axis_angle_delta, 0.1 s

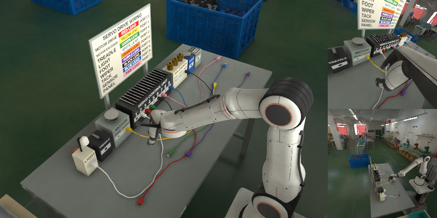R 606 -106 143, 29 10 -95, 51 -86 7, 25, tips 21 34 176, 22 99 178, 9 62 105, -14 57 94, -30 56 85. Base. Camera 86 589 1095, 40 -62 -67, -85 -53 -1

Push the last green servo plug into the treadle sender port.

position: -1.1 -1.5 -0.7; rotation: 0.00 0.00 1.00 8.5; gripper: 2.5; thumb: 0.0 0.0 0.0; index: 0.0 0.0 0.0; middle: 0.0 0.0 0.0; ring: 0.0 0.0 0.0; little: 0.0 0.1 0.0
base: 0.0 0.0 0.0
